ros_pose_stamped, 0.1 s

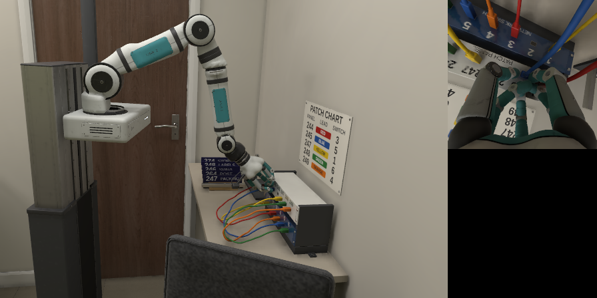R 660 118 151, 73 9 -68, 22 91 35, 11, tips 0 -21 145, 18 3 143, 6 14 142, -4 1 136, 10 0 125. Base. Camera 500 -1167 651, -2 96 -27, 100 4 5
pose: {position: {x: 0.6599, y: 0.1176, z: 0.1511}, orientation: {x: 0.172, y: 0.899, z: 0.123, w: 0.384}}
gripper: {position: 0.0110}
thumb: {thumb_x: 0.0000, thumb_y: -0.0215, thumb_z: 0.1449}
index: {index_x: 0.0183, index_y: 0.0034, index_z: 0.1431}
middle: {middle_x: 0.0058, middle_y: 0.0136, middle_z: 0.1420}
ring: {ring_x: -0.0041, ring_y: 0.0007, ring_z: 0.1363}
little: {little_x: 0.0102, little_y: -0.0003, little_z: 0.1250}
base: {forward: 0.0000, left: 0.0000, turn_left: 0.000}

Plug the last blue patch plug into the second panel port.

pose: {position: {x: 0.6562, y: 0.1168, z: 0.1563}, orientation: {x: 0.173, y: 0.898, z: 0.123, w: 0.385}}
gripper: {position: 0.0481}
thumb: {thumb_x: 0.0000, thumb_y: -0.0328, thumb_z: 0.1469}
index: {index_x: 0.0351, index_y: -0.0082, index_z: 0.1461}
middle: {middle_x: 0.0168, middle_y: 0.0242, middle_z: 0.1458}
ring: {ring_x: -0.0214, ring_y: 0.0302, ring_z: 0.1470}
little: {little_x: -0.0230, little_y: -0.0086, little_z: 0.1445}
base: {forward: -0.0002, left: -0.0001, turn_left: 0.000}
